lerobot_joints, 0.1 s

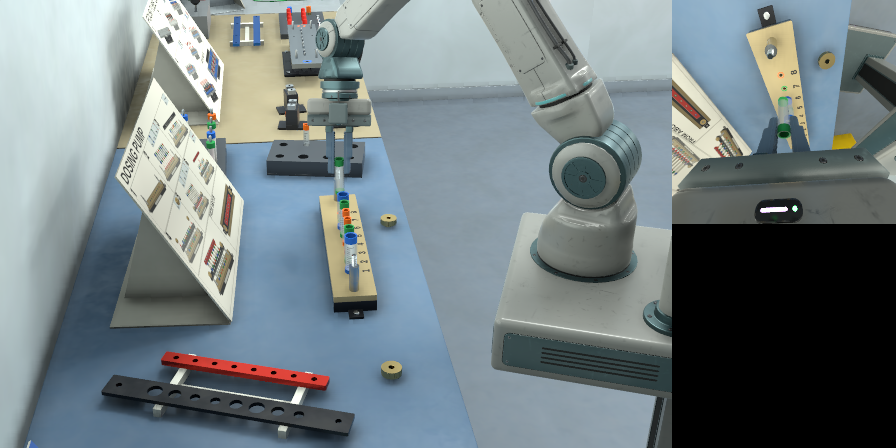R joints 14 30 -12 105 25 62 -143, 498 -121 136, -8 35 -93, -97 -22 1, 16. Torso joints 501. Base. Camera 64 1327 844, 26 -84 -48, -96 -29 -1
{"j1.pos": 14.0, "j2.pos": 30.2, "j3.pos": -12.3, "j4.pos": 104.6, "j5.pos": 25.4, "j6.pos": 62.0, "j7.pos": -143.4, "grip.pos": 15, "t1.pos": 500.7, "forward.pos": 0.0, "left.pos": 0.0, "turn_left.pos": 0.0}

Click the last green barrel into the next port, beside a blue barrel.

{"j1.pos": 13.8, "j2.pos": 30.8, "j3.pos": -10.8, "j4.pos": 104.7, "j5.pos": 22.7, "j6.pos": 62.4, "j7.pos": -148.0, "grip.pos": 0, "t1.pos": 500.8, "forward.pos": 0.0, "left.pos": 0.0, "turn_left.pos": 0.0}
